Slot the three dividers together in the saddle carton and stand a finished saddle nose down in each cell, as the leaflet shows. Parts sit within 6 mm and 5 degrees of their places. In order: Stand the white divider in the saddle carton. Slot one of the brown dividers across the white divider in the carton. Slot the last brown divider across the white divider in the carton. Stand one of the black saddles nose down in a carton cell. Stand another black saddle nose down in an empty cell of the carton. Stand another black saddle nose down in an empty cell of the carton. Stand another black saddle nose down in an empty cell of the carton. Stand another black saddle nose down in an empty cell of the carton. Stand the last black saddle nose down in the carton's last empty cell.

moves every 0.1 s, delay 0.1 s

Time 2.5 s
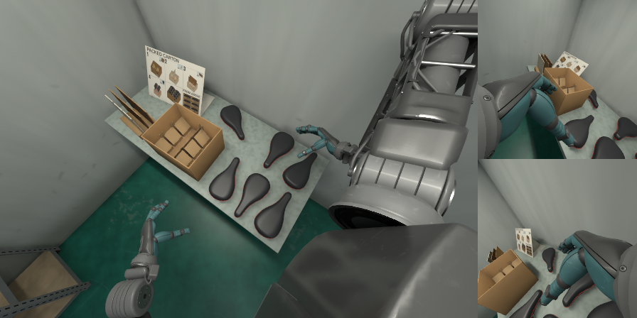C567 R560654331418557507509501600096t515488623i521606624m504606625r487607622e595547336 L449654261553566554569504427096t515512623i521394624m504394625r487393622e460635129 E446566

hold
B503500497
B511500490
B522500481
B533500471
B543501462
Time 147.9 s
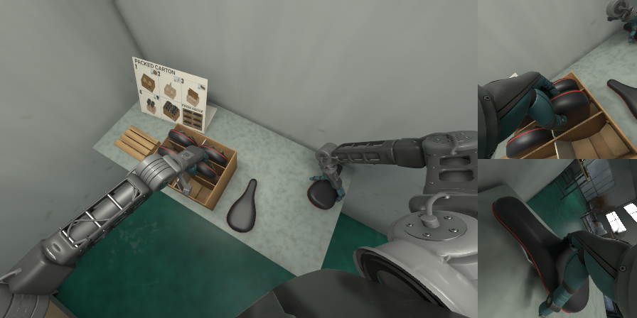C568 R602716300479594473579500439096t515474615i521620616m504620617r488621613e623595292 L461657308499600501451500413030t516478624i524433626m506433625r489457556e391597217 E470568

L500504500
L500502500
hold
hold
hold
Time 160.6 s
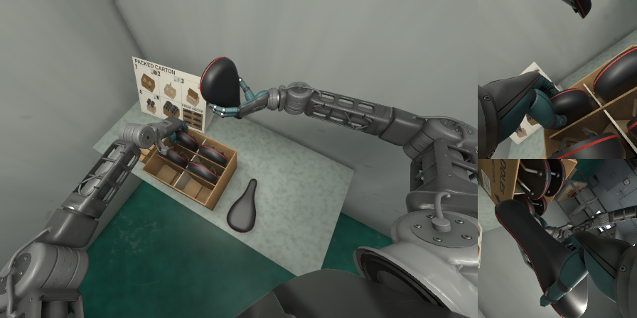C568 R486610354420484557441530425096t516486622i522609623m505610624r488610621e616593301 L437663343500600508453507412031t516478624i524432626m506432625r490458556e404598233 E470568

L500500501
hold
hold
hold
L499498500501500500500
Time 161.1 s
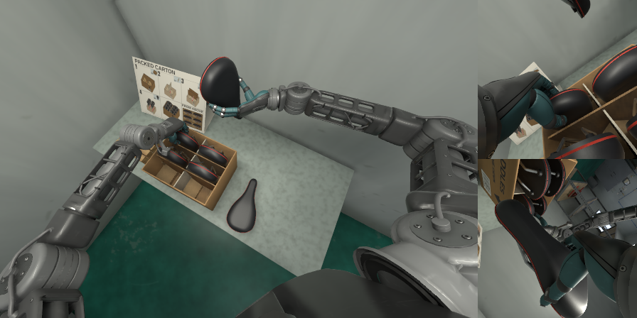C568 R486610354420484557441530425096t516486622i522609623m505610624r488610621e616593301 L437663343500600509453508412031t516478624i524432626m506432625r490458556e404599233 E470568

L499499500501501500500
L499499500
hold
L500498501501500500500
Le498497500
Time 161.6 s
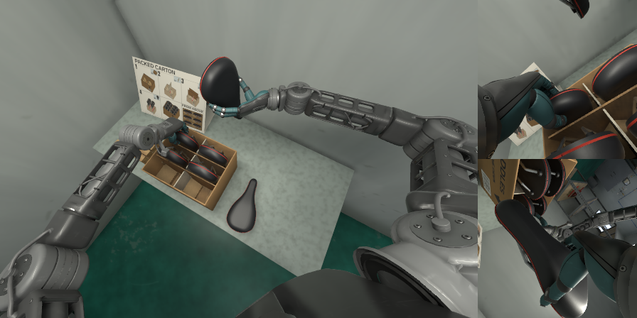C568 R486610354420484557441530425096t516486622i522609623m505610624r488610621e616593301 L437663343500600510453509412031t516478624i524432626m506432625r490458556e404599233 E470568

Rt492534502i499472506r501482504
hold
L500500500t501489498i499506499m500506498r500499500
L500501500t500496499i500502499m500502499r500499500
Lt500501500i500499500m500499500r500501500
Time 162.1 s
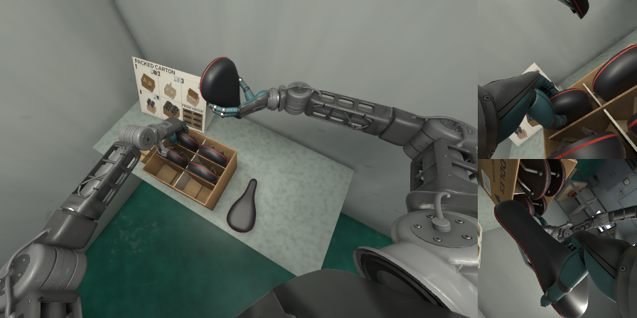C568 R486610354420484557441530425096t515486622i522609623m505610624r488610621e616593301 L437663343500599510453509412031t516478624i524432626m507432625r490457556e403598233 E470568

L500500501t500503500i500497500m500497500r500501500
Lt500505500i500495500m500495500
Lt500516500i500482500m500483500r500501504
Rt494534502i498472506r501481504 L500499500t500519500i500480500m500480500r500502506
L500494500t500513500r500501508
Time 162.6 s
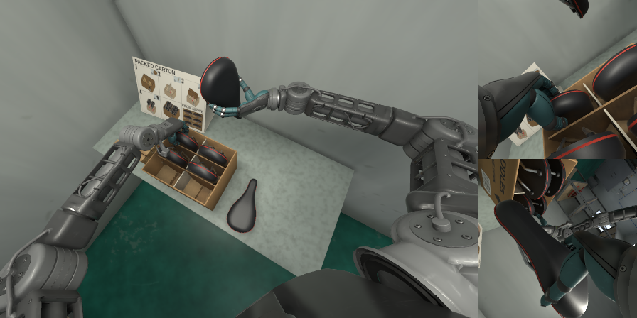C568 R486610354420484557441530425096t515486622i522609623m505610624r488610621e616593301 L437663343500599511453509412054t515489625i524420626m507420626r490459558e403598233 E470568

L499487500t500505500r500501506
L499478500
L500471500r500500502
L502463501499498499500
L505459501499495498500e492480501
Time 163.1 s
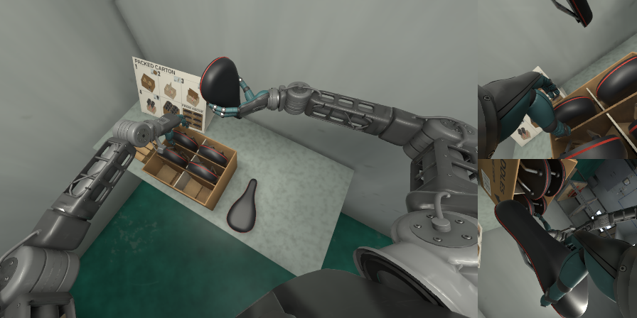C568 R486610354420484557441530425096t515486622i522609623m505610624r488610621e616593301 L437653343500599510453509412074t515498625i524409626m507409625r490460566e400593233 E470568

Rt495533502i498471506 L509456501499490497500
L512455501498487495500
L516454502497484494500
L517453503497483494500
L517454502497483495500e502478509
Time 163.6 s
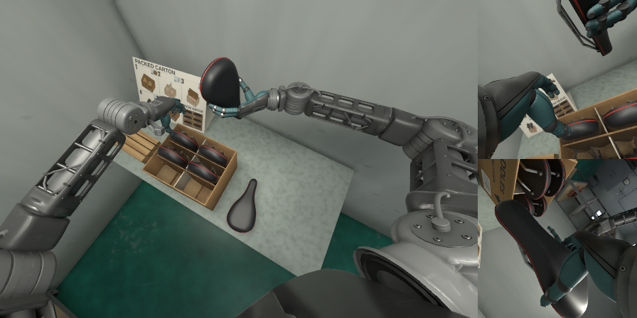C568 R486610354420484557441530425096t515486622i521609623m505610624r487610621e616594301 L443629344506600507474509404074t515498625i524409626m507409625r490460566e398583235 E470568

L516456502497483495500e503477509
L516458502497482494500
L517460502497482494500
L517462502498483494500
L517464502498483494500
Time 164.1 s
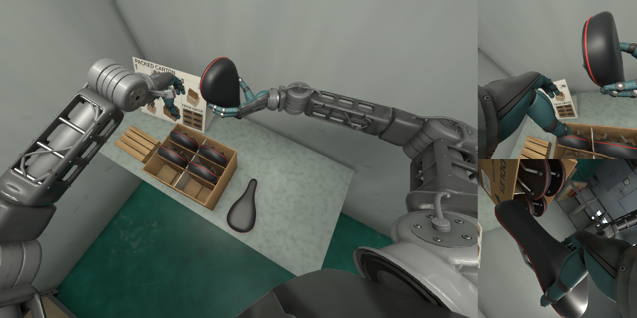C568 R486610354420484557441530425096t515486622i521609623m505610624r487610621e616594301 L452607345514599505506504400074t515498625i524409626m507409625r490460566e402573240 E470568

L516466501497483494500
L517467501497483494500
Re500500500 L517469502497483495500e516479513
L517470502497483495500
L516472501497483494500
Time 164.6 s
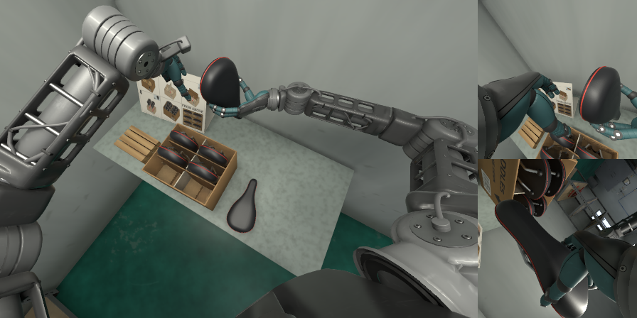C568 R486610354420484557441530425096t515486622i521609623m505610624r487610621e616594301 L461589345522597506537497407074t515498625i524409626m507409625r490460566e410563247 E470568

L516474501497483494500
Rt496533502r502481504 L516477501497483495500
L517478501498483495500
L516480501498483495500
L514483501498485495500
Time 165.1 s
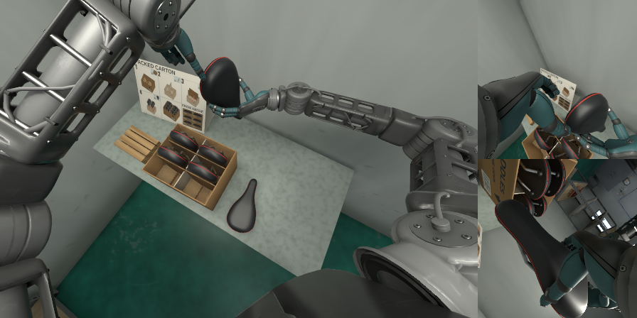C568 R486610354420484557441530425096t516486622i521609623m505610624r488610621e616594301 L470576346530595510564488424074t515498625i524409626m507409625r490460566e421556253 E470568

L511487501498489496500
L507491501499493498500
hold
L501499500500499500500
hold
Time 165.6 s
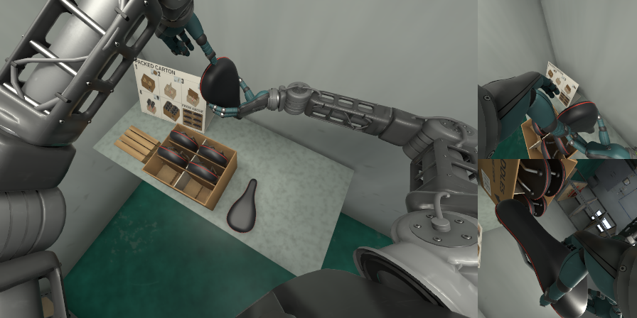C568 R486610354420484557441530425096t516486622i521609623m505610624r488610621e616594301 L475571346532594512574483435074t515498625i524409626m507409625r490460566e425553255 E470568

hold
L501503503499501500500t500496500i500503500m500505500e502495500
L503507505498501501500e505491500
L507513508497502502500t500496500i500504500m500505500e511492503
L510518510497503502500t500496500i500504500m500505500e513494504
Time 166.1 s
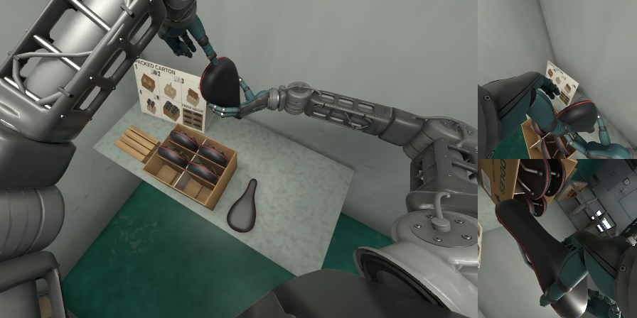C568 R486610354420484557441530425096t516486622i521609623m505610624r488610621e616594301 L476574348531595509573482434066t516494625i524412626m507414626r490460566e428550256 E470568

L510521509497503501500t499496500m500505500e512496504
L509522506498502501500t499496500i500504500m500505500e508498502
L507523504t500496500i500504500m500505500e504500501
L507522502t500496500i500504500m500505500e502501501
L505517501t500496500i500505500m500505500e501505502
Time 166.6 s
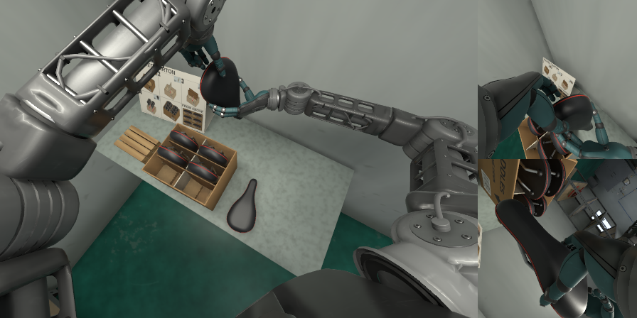C568 R486610354420484557441530425096t516486622i521609623m505610624r488610621e616594301 L480586351530595505571481432054t515489625i524418626m507421626r490460566e432549257 E470568

L504511501t500496500i500505500m500506500e501504501
L502506501t500496500i500505500m500505500e501502501
Lt500496500i500506500m500506500e500501500
Rt494534502m499487501 L500501500t500496500i500506500m500506500
L500501500t500495500i500506500m500506500
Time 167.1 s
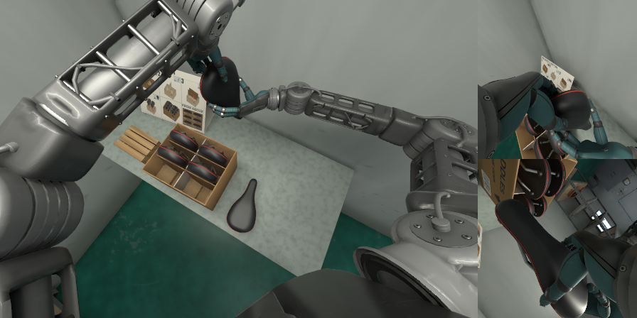C568 R486610354420484557441530425096t516486622i521609623m504610624r488610621e616593301 L482589351530595505571481432039t515483625i524427626m507430626r490460566e432550257 E470568

L501502500t500495500i500506500m500506500
Lt500495500i500506500m500501500
Lt500500499i500506500
Lt500498499i500502499m500502499
Lt501484497i499508498m499510497r500500499
Lt503468491i498515495m499516494r500500497
